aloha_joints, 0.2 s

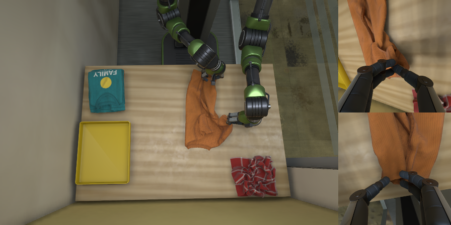R joints -27 5 113 33 -93 132, 440 27 56, 0 0 -100, -11 -99 0, 20, tips 0 -19 145, 12 18 147, -12 18 147. L joints -9 39 73 -19 -105 -100, 680 102 108, -3 -37 -93, 25 89 -37, 0, tips 0 5 142, 12 -7 144, -12 -7 144. Torso joints 557. Base. Camera 859 -205 1093, -22 1 -97, 1 100 1
[-0.166, 0.675, 1.270, -0.324, -1.838, -1.745, 0.00, 0.000, 0.005, 0.142, 0.012, -0.007, 0.144, -0.012, -0.007, 0.144, -0.467, 0.094, 1.970, 0.568, -1.620, 2.311, 0.16, 0.000, -0.019, 0.145, 0.012, 0.018, 0.147, -0.012, 0.018, 0.147, 0.557, 0.000, 0.000, 0.000]

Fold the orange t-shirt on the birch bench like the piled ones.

[-0.165, 0.675, 1.270, -0.324, -1.838, -1.745, 0.00, 0.000, -0.010, 0.133, 0.012, 0.006, 0.138, -0.012, 0.006, 0.138, -0.450, 0.090, 1.965, 0.586, -1.632, 2.276, 0.16, 0.000, -0.019, 0.145, 0.012, 0.019, 0.147, -0.012, 0.018, 0.147, 0.557, 0.000, 0.000, 0.000]
